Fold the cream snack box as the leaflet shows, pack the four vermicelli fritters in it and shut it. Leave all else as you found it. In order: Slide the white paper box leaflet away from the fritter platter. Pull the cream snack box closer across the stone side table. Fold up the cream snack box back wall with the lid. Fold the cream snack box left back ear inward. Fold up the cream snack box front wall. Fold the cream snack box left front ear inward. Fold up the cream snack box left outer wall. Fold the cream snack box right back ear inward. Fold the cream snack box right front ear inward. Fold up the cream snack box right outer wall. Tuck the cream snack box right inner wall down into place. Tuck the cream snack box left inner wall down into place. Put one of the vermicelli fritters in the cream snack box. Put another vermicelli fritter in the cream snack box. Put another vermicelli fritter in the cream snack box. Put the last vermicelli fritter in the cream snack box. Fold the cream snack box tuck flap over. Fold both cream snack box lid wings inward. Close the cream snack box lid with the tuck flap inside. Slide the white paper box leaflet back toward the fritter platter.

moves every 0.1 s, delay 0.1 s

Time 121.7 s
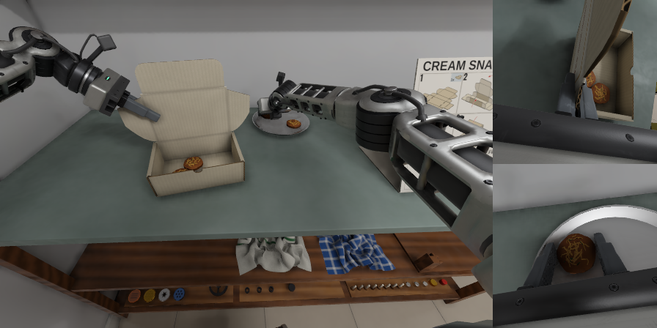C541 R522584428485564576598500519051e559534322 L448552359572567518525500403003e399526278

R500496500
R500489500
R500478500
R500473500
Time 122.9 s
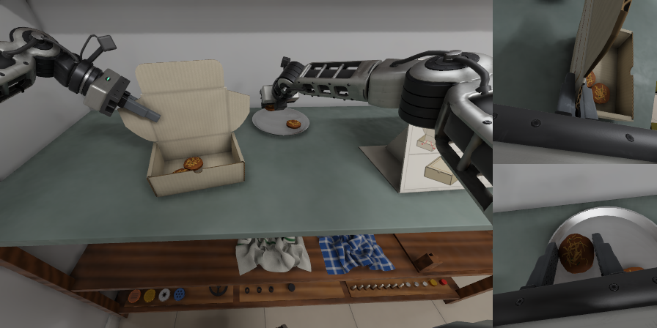C541 R524571417486567573598499519047e573520320 L448552359572567518524500403003e399526278

R506483441493499499500
R503482437493499499500
R499485440493499499500
R495489445492499498500
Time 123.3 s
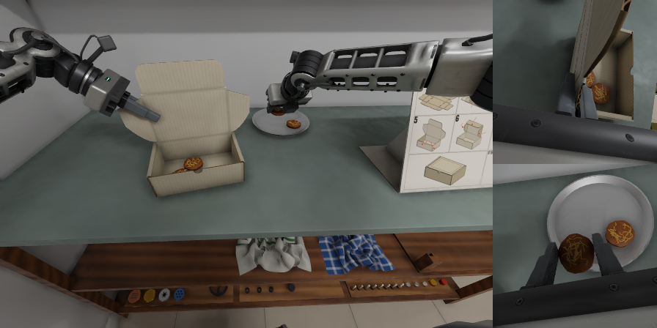C541 R527564393486573567598500520047e589512312 L448553359572567518525500403003e399526278

R491491449492499498500
R483493452492498498500e499486496
R474495454492498498500
R460497455492499498500
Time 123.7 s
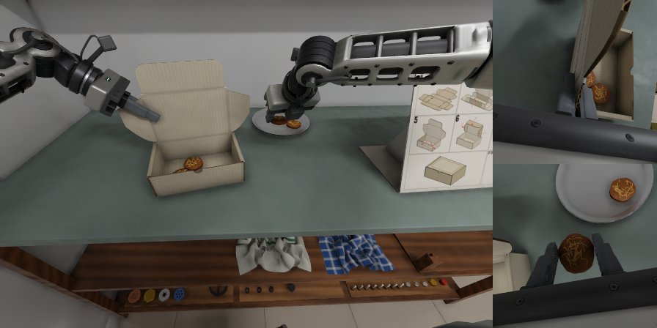C541 R522560371487580559597500523047e594507308 L448553359572567518525500403003e399526278

R448499458492499498500
R443501468493499499500
R443505480495499499500e446492514
R448511492496499499500
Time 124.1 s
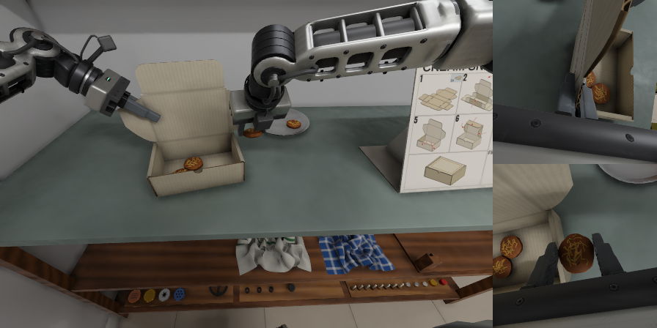C541 R502560354488586549597499524047e579502313 L448553359572567518525500403003e399526278

R456518500
R472528506498500500500
R486535510
R493534515
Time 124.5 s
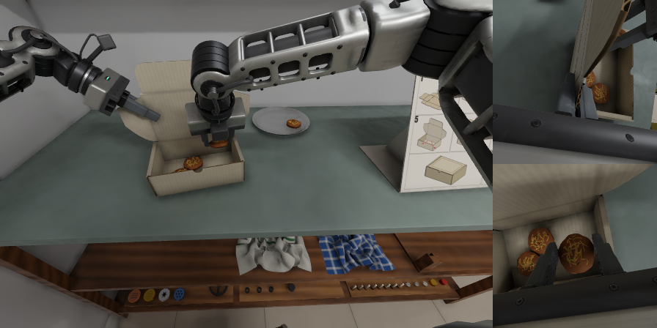C541 R483567352489589545597499524047e559504318 L448552359572567518525500403003e399526278

R494528518
R496522517
R497517513
R499513507
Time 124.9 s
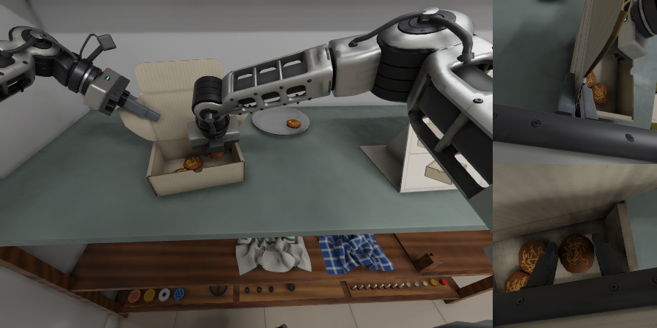C541 R480580359489589545597499525047e554512320 L448552359572567518525500403003e399526278

R500511503
R500507500
hold
hold
